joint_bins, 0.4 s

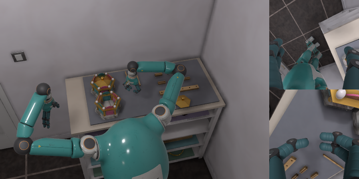R joints 107 80 -69 120 -72 93 -144, 411 -217 154, -1 1 -100, 87 49 0, 20, tips 0 -19 130, 12 18 130, -12 18 131. L joints 124 101 -69 115 -58 111 4, 355 340 287, 0 1 -100, 73 -69 -1, 126, tips 0 75 145, 12 -74 147, -12 -74 147. Torso joints 435. Base. Camera -735 386 1682, 57 -31 -76, -46 -89 1

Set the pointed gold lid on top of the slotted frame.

128 128 128 128 128 128 128 40 128 128 128 128 128 128 128 128 128 128 128 128 128 128 128 128 255 128 128 128 128 128 128 128 128 128 128 128 128 117
